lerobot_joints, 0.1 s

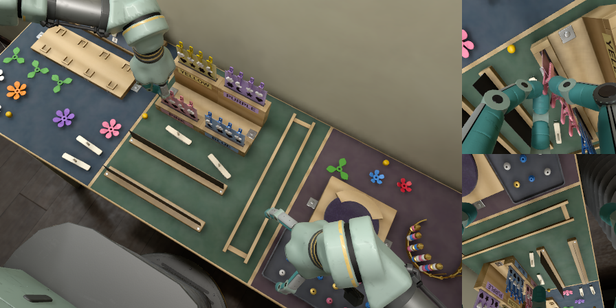R joints 78 59 -75 136 -126 105 94, 365 -218 199, 6 17 -98, -62 78 9, 135, tips 0 -76 146, 65 37 147, -65 38 146. L joints 100 33 -121 89 -104 78 31, 542 220 123, 0 3 -100, 100 2 0, 4, tips 0 20 145, 4 0 146, -5 -1 145. Torso joints 414. Base. Camera 224 -139 897, 32 16 -93, 51 -86 3
{"right_j1.pos": 77.8, "right_j2.pos": 59.5, "right_j3.pos": -75.4, "right_j4.pos": 135.9, "right_j5.pos": -126.0, "right_j6.pos": 105.3, "right_j7.pos": 94.0, "right_grip.pos": 95, "right_thumb_x.pos": 0.0, "right_thumb_y.pos": -75.9, "right_thumb_z.pos": 146.5, "right_index_x.pos": 64.9, "right_index_y.pos": 37.2, "right_index_z.pos": 147.0, "right_middle_x.pos": -65.4, "right_middle_y.pos": 38.1, "right_middle_z.pos": 146.3, "left_j1.pos": 99.7, "left_j2.pos": 33.2, "left_j3.pos": -120.6, "left_j4.pos": 89.3, "left_j5.pos": -104.1, "left_j6.pos": 78.3, "left_j7.pos": 31.4, "left_grip.pos": 3, "left_thumb_x.pos": 0.0, "left_thumb_y.pos": 20.1, "left_thumb_z.pos": 144.7, "left_index_x.pos": 4.1, "left_index_y.pos": -0.2, "left_index_z.pos": 145.9, "left_middle_x.pos": -5.5, "left_middle_y.pos": -0.5, "left_middle_z.pos": 145.3, "t1.pos": 413.8, "forward.pos": 0.0, "left.pos": 0.0, "turn_left.pos": 0.0}

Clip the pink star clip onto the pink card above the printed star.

{"right_j1.pos": 77.8, "right_j2.pos": 59.5, "right_j3.pos": -75.4, "right_j4.pos": 135.9, "right_j5.pos": -126.0, "right_j6.pos": 105.3, "right_j7.pos": 94.0, "right_grip.pos": 95, "right_thumb_x.pos": 0.0, "right_thumb_y.pos": -76.3, "right_thumb_z.pos": 146.4, "right_index_x.pos": 65.2, "right_index_y.pos": 37.3, "right_index_z.pos": 146.9, "right_middle_x.pos": -65.6, "right_middle_y.pos": 38.1, "right_middle_z.pos": 146.4, "left_j1.pos": 99.3, "left_j2.pos": 33.3, "left_j3.pos": -120.7, "left_j4.pos": 89.3, "left_j5.pos": -104.3, "left_j6.pos": 77.9, "left_j7.pos": 31.5, "left_grip.pos": 19, "left_thumb_x.pos": 0.0, "left_thumb_y.pos": -3.6, "left_thumb_z.pos": 131.4, "left_index_x.pos": -27.8, "left_index_y.pos": 15.9, "left_index_z.pos": 115.2, "left_middle_x.pos": 25.4, "left_middle_y.pos": 14.8, "left_middle_z.pos": 116.9, "t1.pos": 413.8, "forward.pos": 0.2, "left.pos": 0.0, "turn_left.pos": 0.0}
